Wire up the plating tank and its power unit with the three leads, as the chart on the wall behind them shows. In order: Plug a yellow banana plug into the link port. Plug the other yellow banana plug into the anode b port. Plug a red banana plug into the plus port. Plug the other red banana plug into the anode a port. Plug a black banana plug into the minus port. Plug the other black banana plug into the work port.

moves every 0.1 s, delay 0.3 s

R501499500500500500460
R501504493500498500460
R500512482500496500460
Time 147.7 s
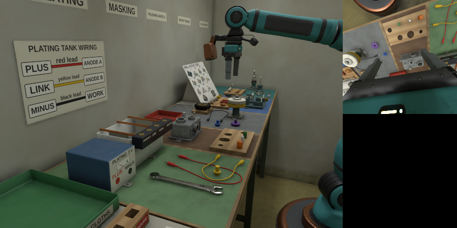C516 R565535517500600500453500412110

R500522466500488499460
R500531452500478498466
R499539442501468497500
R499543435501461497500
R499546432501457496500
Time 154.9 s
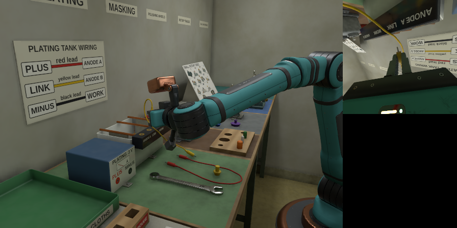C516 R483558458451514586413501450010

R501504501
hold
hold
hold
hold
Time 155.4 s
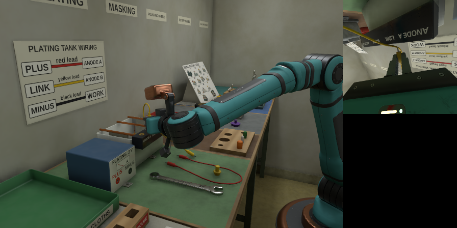C516 R482563459452513587412500452010

R501499499
R500500499
R500502498
R500504499
R501506499
R501506500
R501507500
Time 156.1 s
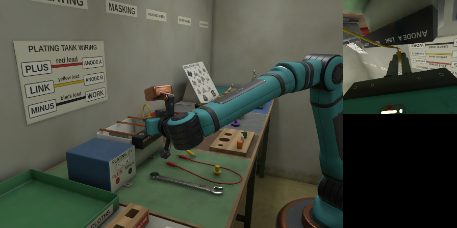C516 R481564459452513587412500452010

R501506501
R501508500
R501508500
R502508500
R502508500
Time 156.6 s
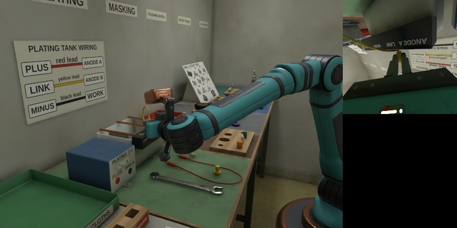C516 R481566459452513587413500452010

R501509500
R501511500
R501513500
R501515500
R501515500
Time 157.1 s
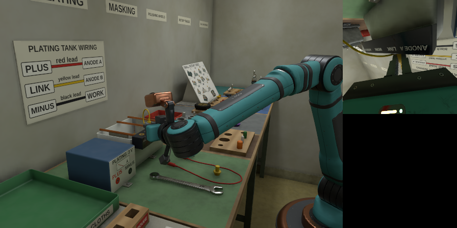C516 R481568459452512587413499451010

R501518500
R501499500499500499500
hold
hold
hold
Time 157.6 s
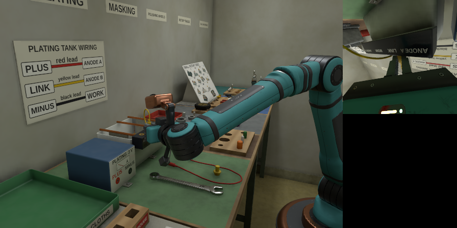C516 R481569459451510587413499451011

hold
hold
R502497499499500500500
R502496499
hold
R502496499499500500500
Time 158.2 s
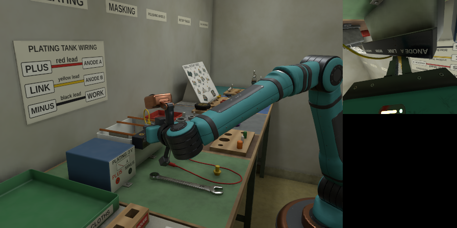C516 R481569459452512587412500452010

hold
hold
hold
R502498500500500500500
hold
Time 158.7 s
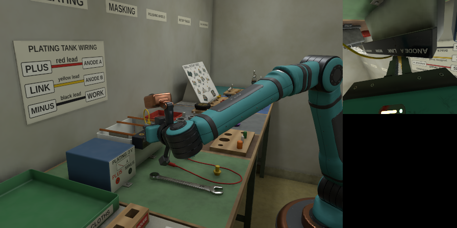C516 R481569459453513587412500452010

hold
hold
R501498500
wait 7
R501498501500500500520
hold
hold
hold
R503498499
R508494489499499501500
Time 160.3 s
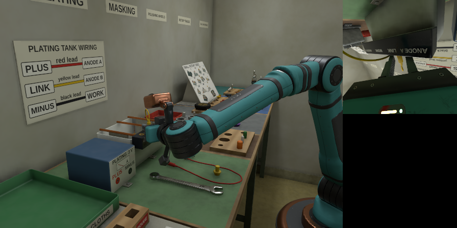C516 R481569459453513587412501452030

R515489477499499500500
R527485465494494494500
R538486461489488487500
R547493477483481479500
R553503501479476474500
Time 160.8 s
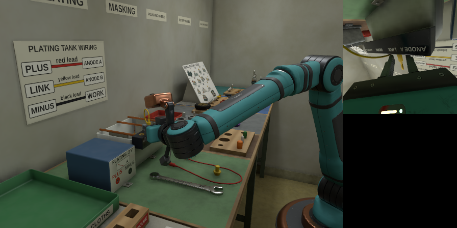C516 R482569457452513587412500452030

R554512523476473471500
R555518537474472470500
R556520541474472470500
R555521542474472470500
R552525539475472471500
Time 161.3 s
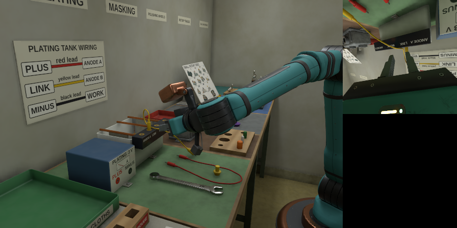C516 R498567451442541571426509434030

R545531535476474473500
R533536526480479479500
R520537517486485485500
R509531509
R503524505496496496500
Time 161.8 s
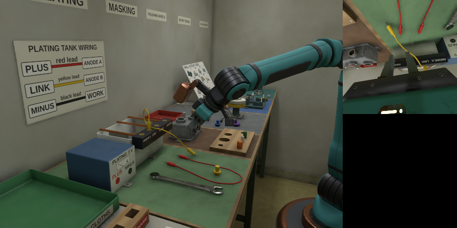C516 R517577466448580531458507410030

R501515502
R501510502499499499500
hold
hold
hold
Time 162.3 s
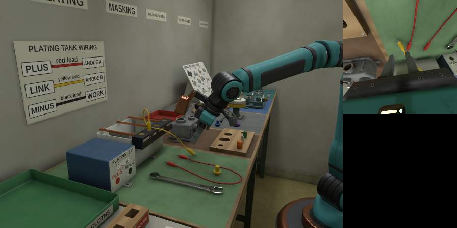C516 R522588470456589514470500404030

hold
R496503499500490501500
R493508497500479501500
R491513496501467502500
R493516495501463502500
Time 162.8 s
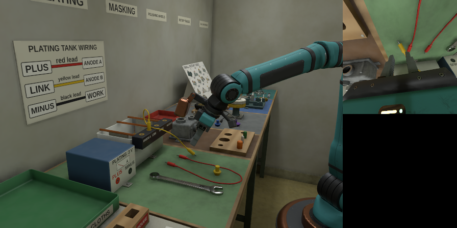C516 R522590470456589513471500404030

R495518497500470502500
R497519498500481501500
R498515499
R499511500500497500470
hold
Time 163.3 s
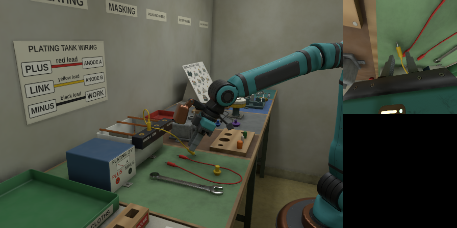C516 R519596469453588497508500400030

R501502500
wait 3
R500486501500501502500
R499470502501504504500
R494450506504512512500
R490437509507521520500
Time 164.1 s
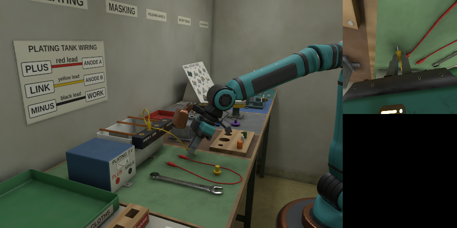C516 R518599468453588494513500401011

R484432513509527528500
R479430516510531532500
R475429519510532534500
R471429522511534536500
R464434526511535537500
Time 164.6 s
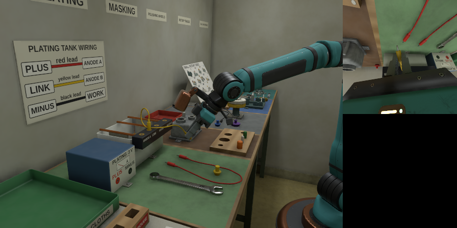C516 R514581471438578511492508401011

R458444530512535537500
R458465529511531534500
R464490525509525528500
R475507517506517519500
R486516511504510511500
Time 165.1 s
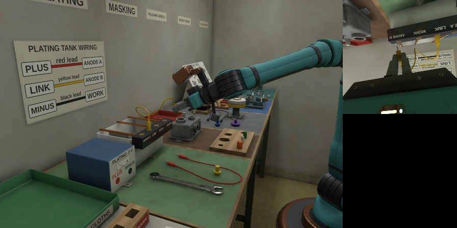C516 R502558480425543550448507415011

R494515506
R499512503
R501507501
R501504501
R501502500
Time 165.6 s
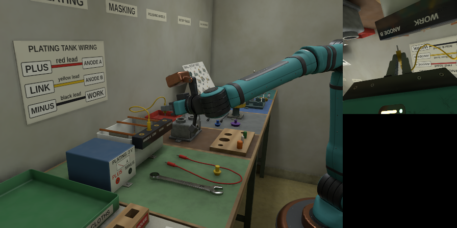C516 R494561486429524566432500427011

hold
hold
hold
hold
R501499501
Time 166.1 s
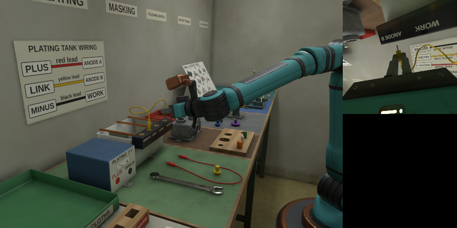C516 R494563486429524566432500427011

R501501502
R501503502500500501500
R501505502
R501506501
R501507501
R501507500
R501507500
R501507500
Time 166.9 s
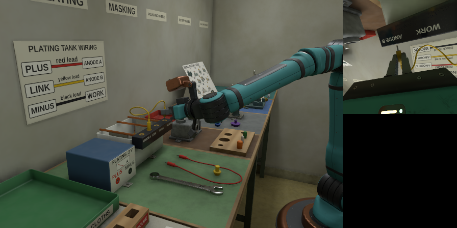C516 R494564486429523566432500427011

R501507500
R501508500
R501509500
R501510500
R501510500
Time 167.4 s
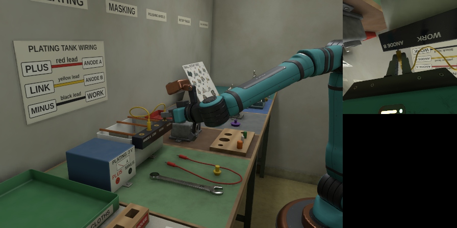C516 R494567486429523567432500427011

R501511500
R501513500
R501516500
R501518500
R501518500
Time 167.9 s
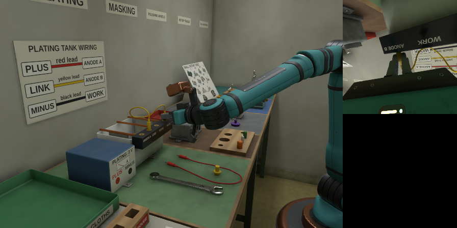C516 R494568486429521567432499427011

R501518500
hold
R501499500500500500500
hold
R501499500499500499500
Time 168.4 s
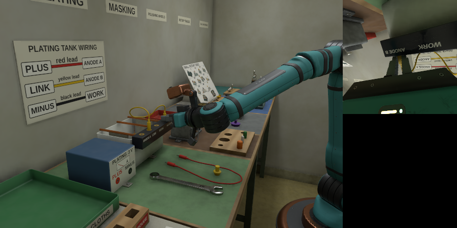C516 R494570486428520567432499427011

hold
hold
hold
hold
hold
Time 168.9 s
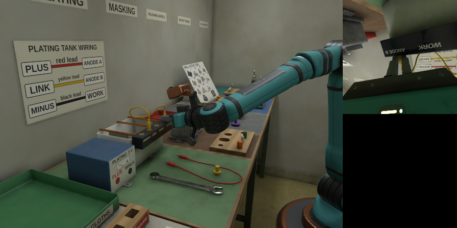C516 R494570486429520567431500427011

hold
R502498500500500500500
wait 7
R501498500500500500520
hold
hold
hold
hold
hold
R502499501
hold
R504497499
R511493491499500500500
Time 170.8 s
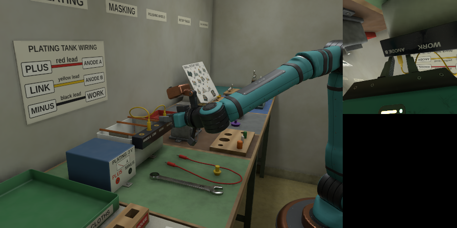C516 R494570486429520567431500427031

R521489481497499498500
R533488469490498490500
R542492460483496480500
R545506454476495472500
R544522452473494467500
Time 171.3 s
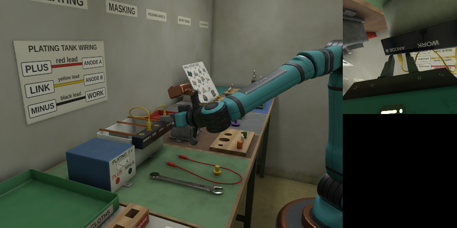C516 R496569484429520567432500427031

R536541457471493466500
R526552464472493467500
R515553477477494473500
R507546487483496480500
R502535495489498488500
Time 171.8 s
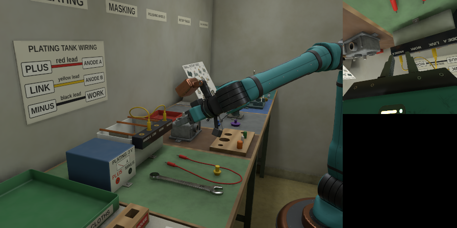C516 R510572469438558553435501424031

R501524499
R501514501
R500508501
hold
R500501501
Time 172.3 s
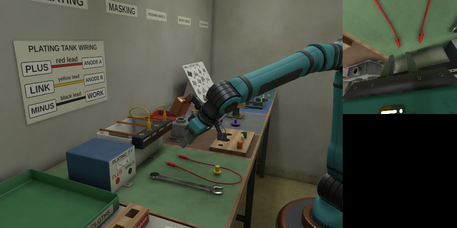C516 R514589463454582535440500420031

hold
hold
R499511503501500500500
R496523504
R495530505
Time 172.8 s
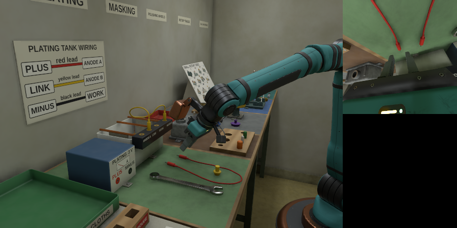C516 R513592463454582534440499420031

R496528504
R498519503
R500511502
hold
hold
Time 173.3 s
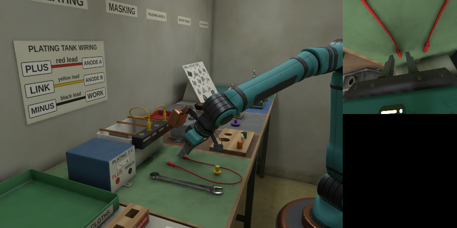C516 R512600464454582535440500420031

hold
R501501500500500500470
hold
hold
hold
hold
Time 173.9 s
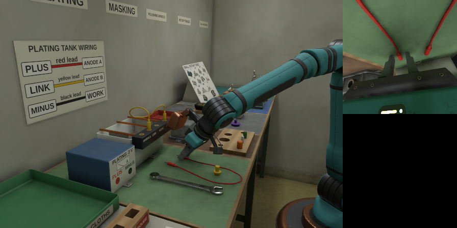C516 R512602465454582535440500420021

hold
R501486501
R501470500500499500500
R501446499
R504429495500498500500
R510423482500497500500
R516427467500496500500
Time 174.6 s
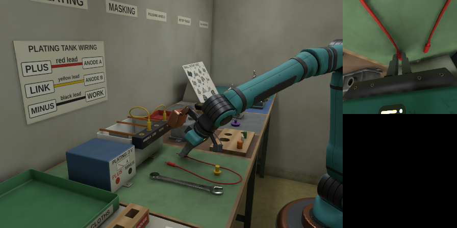C516 R511598465454582535440500420010

R522437449500496501500
R524448436500495501500
R516458427500495500500
R503465422500495500500
R484472422499495500500
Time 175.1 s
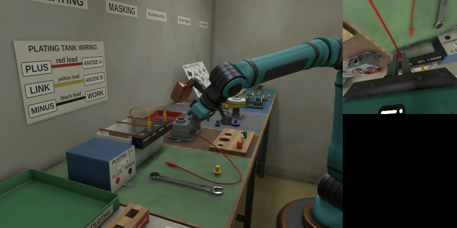C516 R515572455453582533443500418010

R467478425499495500500
R452487430499495500500
R442496436499495500500
R438512443499495500500
R438528452500495501500
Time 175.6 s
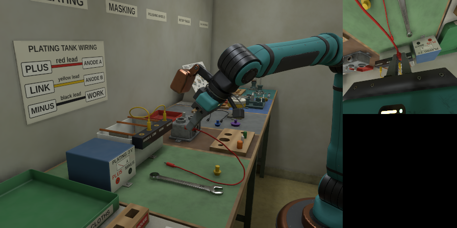C516 R513561427451582530448500414010

R444548466500495501500
R450562478500495501500
R456571490499496501500
R460572498499496501500
R463561504
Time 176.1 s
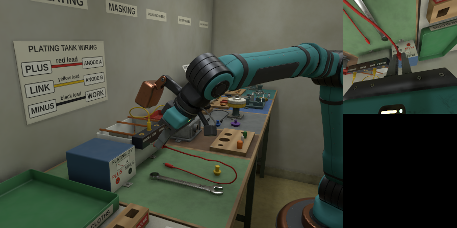C516 R490569407449582527454500411010

R466546508
R472528509
R478514509
R486506506
R491501504
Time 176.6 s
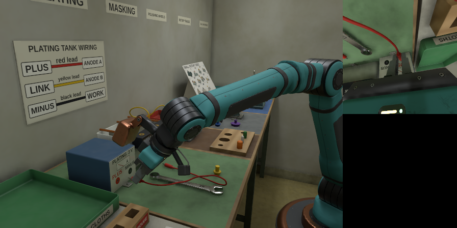C516 R475592407448582524457499410010

R495500503
hold
R499499502
hold
hold
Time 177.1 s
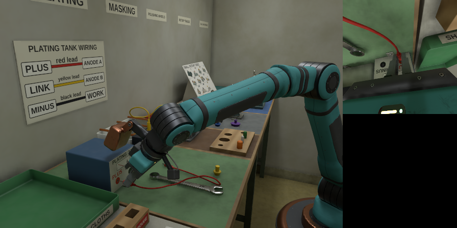C516 R470595409448582524457499410010

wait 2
R501499501
R500499502501500500500
R498499503
R496499504
R495498504
R494498504
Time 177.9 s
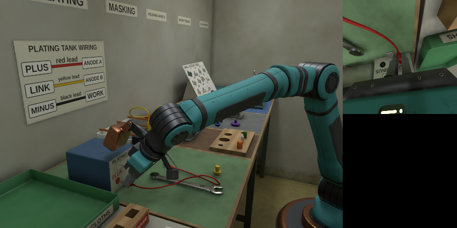C516 R469596409448582524457499410010

R494498504
R493498504
R493498505
R492498505
R493498505
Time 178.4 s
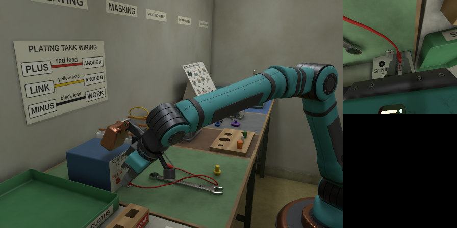C516 R468596411448582525457500409010

R491499505
R490499506
R489499506
R489499506
R487499507
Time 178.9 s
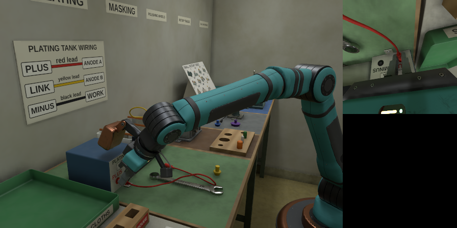C516 R466596411449582524457500410010

R501499501500500501500
hold
hold
hold
hold
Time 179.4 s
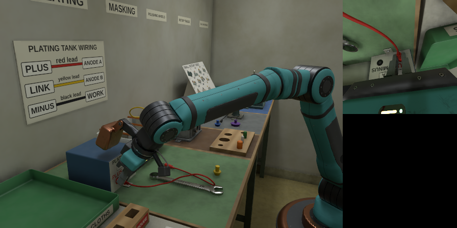C516 R465596412451584524457501410010

hold
R500498503501500502500
R501498503
hold
hold
hold
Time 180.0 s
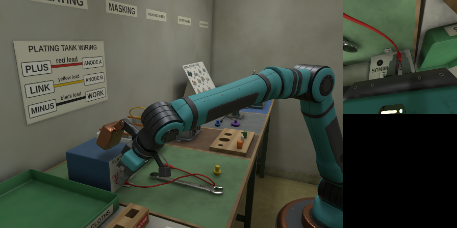C516 R465596412449583524458500409010

R501498500500500500500
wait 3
R501498501500500500520
hold
hold
R502498500
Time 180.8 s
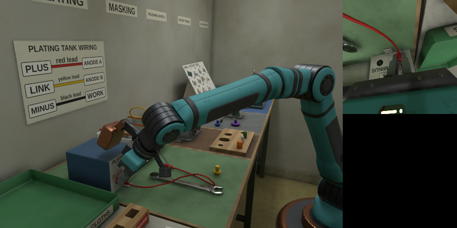C516 R465596412448582524458500409010

R505494500
R511483499501500501500
R522472502501502502500
R536464512502504503500
R548464526503507504500
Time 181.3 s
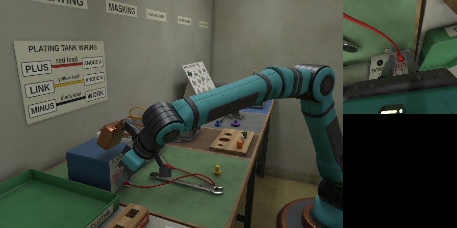C516 R465595412448582524458500409030

R556470541504510505500
R560477552504511506500
R561482558504512507500
R559488560504513507500
R555498559505513507500
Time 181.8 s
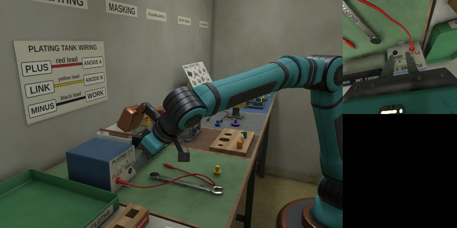C516 R479584419447579530452501412030

R545509552504511505500
R529520540503508504500
R515525527502505502500
R505524515
R501518509
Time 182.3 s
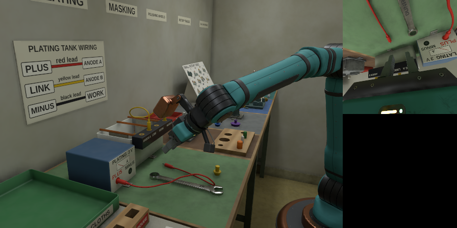C516 R499583440445573542439500421030

R500511505
R500506503
hold
hold
hold
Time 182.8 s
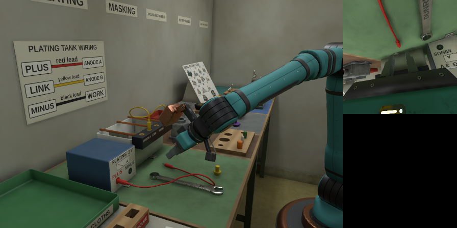C516 R501590445446571545437500423030

hold
R497511503500501500500
R494523506
R492529507499502500500
R493527506
R497519504
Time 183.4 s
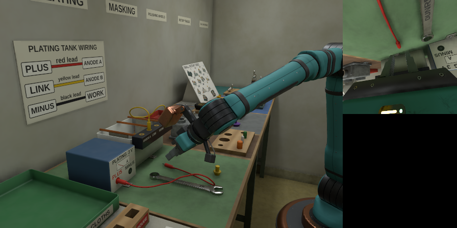C516 R501592445446571545436500423030

R499512502500500500500
hold
hold
hold
R501500501500500500470
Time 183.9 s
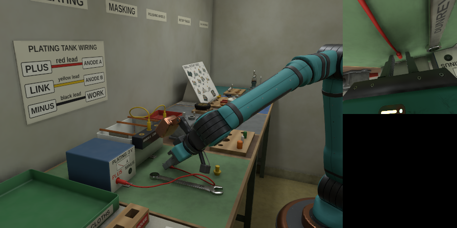C516 R498601447447572545435500424030

hold
hold
hold
hold
hold
R501487501503497498500
